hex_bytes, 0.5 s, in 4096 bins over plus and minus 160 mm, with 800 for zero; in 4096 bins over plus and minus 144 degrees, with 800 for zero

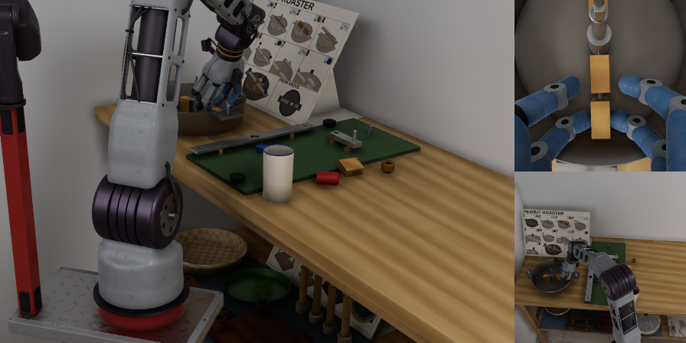R -91 603 1837, -24 92 30, 75 -2 66, 34, tips 18 -25 146, 18 25 146, -18 14 144, -18 -14 144. Camera 656, 1 38 92, 100 -2 0

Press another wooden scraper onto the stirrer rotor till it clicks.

7F47FF82A800800800BA8800800800800800800800800800800800800
